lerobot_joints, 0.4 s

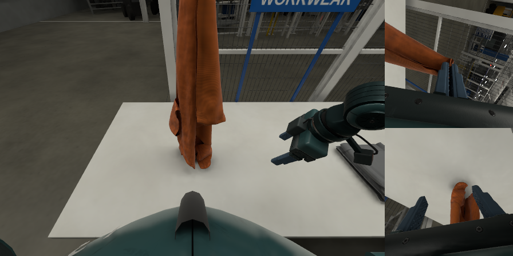R joints 95 79 -93 137 82 -72 -1, 370 -252 1091, 31 18 -93, -84 52 -18, 80. L joints 134 10 -76 78 70 -96 -26, 501 3 1534, 88 0 -47, 47 0 88, 3. Torso joints 500. Base. Head 0 45. Camera 112 0 1431, 71 0 -71, 0 -100 0
{"right_j1.pos": 95.4, "right_j2.pos": 79.4, "right_j3.pos": -93.2, "right_j4.pos": 136.7, "right_j5.pos": 82.3, "right_j6.pos": -72.3, "right_j7.pos": -1.1, "right_grip.pos": 73, "left_j1.pos": 133.6, "left_j2.pos": 10.3, "left_j3.pos": -76.0, "left_j4.pos": 78.1, "left_j5.pos": 69.9, "left_j6.pos": -96.1, "left_j7.pos": -25.7, "left_grip.pos": 3, "t1.pos": 500.2, "forward.pos": 0.0, "left.pos": 0.0, "turn_left.pos": 0.0, "pan.pos": 0.1, "tilt.pos": 45.0}

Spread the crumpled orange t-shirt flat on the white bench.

{"right_j1.pos": 95.5, "right_j2.pos": 79.4, "right_j3.pos": -93.2, "right_j4.pos": 136.8, "right_j5.pos": 82.3, "right_j6.pos": -72.4, "right_j7.pos": -0.9, "right_grip.pos": 73, "left_j1.pos": 133.6, "left_j2.pos": 10.5, "left_j3.pos": -76.0, "left_j4.pos": 78.4, "left_j5.pos": 69.8, "left_j6.pos": -96.1, "left_j7.pos": -25.6, "left_grip.pos": 0, "t1.pos": 500.3, "forward.pos": -2.1, "left.pos": -54.7, "turn_left.pos": -0.2, "pan.pos": 0.1, "tilt.pos": 45.0}
